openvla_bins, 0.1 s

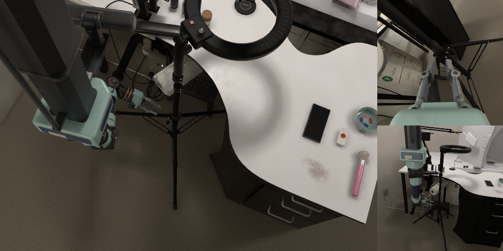R -153 -79 1912, 87 43 25, -49 80 34, 24. Base. Camera 2230, 6 -33 -94

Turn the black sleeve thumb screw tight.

133 129 129 96 129 122 65 128 128 128
